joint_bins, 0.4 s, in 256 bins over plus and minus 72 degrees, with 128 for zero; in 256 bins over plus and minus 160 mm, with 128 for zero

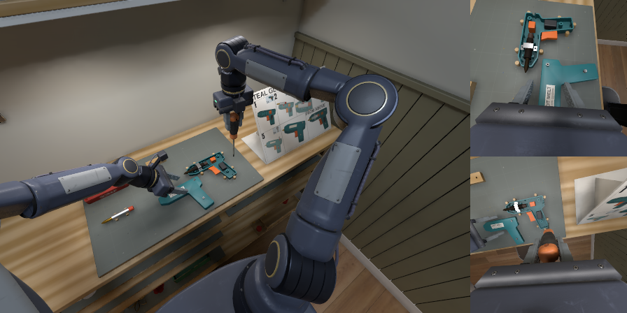R joints 39 31 62 79 -46 93 -157, 490 -293 1050, 0 0 -100, -3 -100 0, 33. L joints -1 54 23 93 -6 29 112, 496 -69 854, 4 -60 -80, -100 -6 0, 62. Torso joints 477. Base. Camera 41 -39 1487, 56 -33 -76, -50 -87 0

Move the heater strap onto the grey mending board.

128 128 128 128 128 128 128 1 114 140 125 98 125 144 138 78 128 128 128 128
